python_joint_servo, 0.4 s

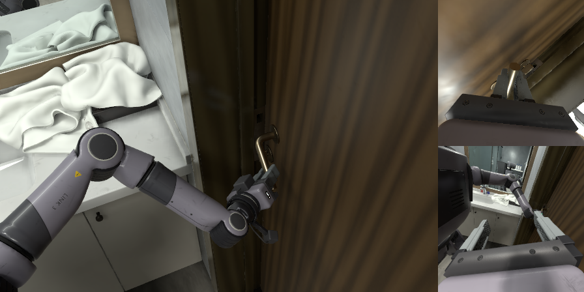R joints 31 24 -9 122 -71 77 -55, 348 -72 1131, -8 99 -7, 91 10 39, 94. L joints 95 42 -125 90 -163 78 -21, 624 403 950, 74 62 -28, -63 47 -62, 18. Torso joints 365. Camera 320 -160 1794, 21 62 -76, 92 -38 -6
right.servo_j([0.545, 0.415, -0.149, 2.137, -1.246, 1.337, -0.957])
right.gripper.move(0.094)
left.servo_j([1.666, 0.728, -2.181, 1.567, -2.853, 1.359, -0.364])
left.gripper.move(0.018)
torso.move(0.365)

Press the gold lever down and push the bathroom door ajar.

right.servo_j([0.547, 0.415, -0.151, 2.135, -1.247, 1.337, -0.957])
left.servo_j([1.671, 0.688, -2.088, 1.325, -2.699, 1.015, -0.478])
left.gripper.move(0.000)
